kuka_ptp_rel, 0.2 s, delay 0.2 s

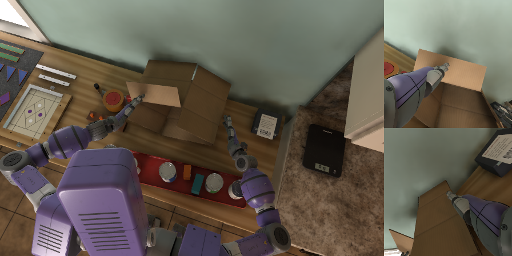R joints 55 53 -55 95 100 -16 66, 554 -115 152, 16 98 -9, 86 -19 -48, 28, tips 55 104 75, 27 141 101, 4 154 102, -18 145 97. L joints 53 71 -58 114 34 -14 116, 505 182 170, 25 -87 -43, -93 -34 14, 29, tips 56 -104 74, 27 -144 97, 3 -153 98, -18 -145 98. Torso joints 480. Base. Camera 151 -141 1219, 33 10 -94, 31 -95 1

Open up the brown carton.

R: GRIP(28.6)
L: PTP_REL {A1 -0.50, A2 1.63, A3 1.19, A4 2.32, A5 -0.02, A6 -0.88, A7 1.04}
L: GRIP(32.0)
L: SET_middle({middle_x 0.9, middle_y -0.2, middle_z 2.4})
